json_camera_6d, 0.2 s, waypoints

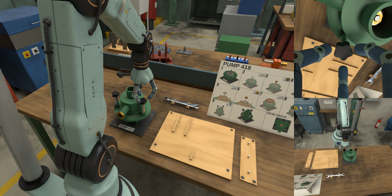R -20 -6 774, 2 79 62, 52 -53 66, 43, tips 0 -29 146, 25 15 147, -25 15 147. Base. Camera 653, -2 -79 -61
{"arm": {"position": [-0.020, -0.006, 0.774], "rotation": [-0.851, -0.310, 0.423, 0.524, -0.532, 0.665], "gripper": 0.043, "thumb": [0.000, -0.029, 0.146], "index": [0.025, 0.015, 0.147], "middle": [-0.025, 0.015, 0.147]}, "base": [0.000, 0.000, 0.000]}

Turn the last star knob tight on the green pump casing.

{"arm": {"position": [-0.020, -0.006, 0.774], "rotation": [-0.997, -0.033, 0.076, 0.080, -0.615, 0.785], "gripper": 0.043, "thumb": [0.000, -0.029, 0.146], "index": [0.025, 0.014, 0.147], "middle": [-0.025, 0.015, 0.147]}, "base": [0.000, 0.000, 0.000]}
